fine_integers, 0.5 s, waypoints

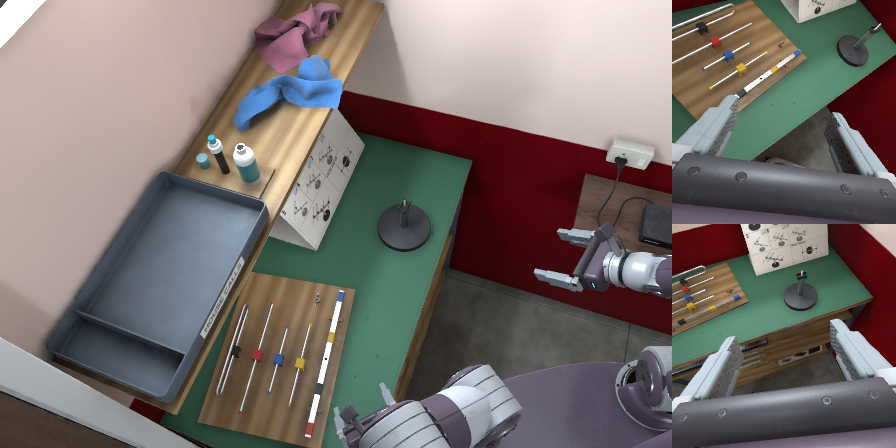R 354 -113 423, 64 51 -57, 67 -73 10, 94. L 178 338 321, 75 7 -66, 21 -97 14, 94. Base. Camera -89 344 1475, 51 -3 -86, -21 -97 -9
35382,-11250,42281,-23814,-9977,-12938,9400,17799,33841,32101,28000,3911,12700,9400,0,0,0

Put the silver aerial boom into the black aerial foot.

35466,-11261,42252,-23821,-9967,-12916,9400,17865,33826,32099,28015,3907,12698,9400,-1674,6059,-1867
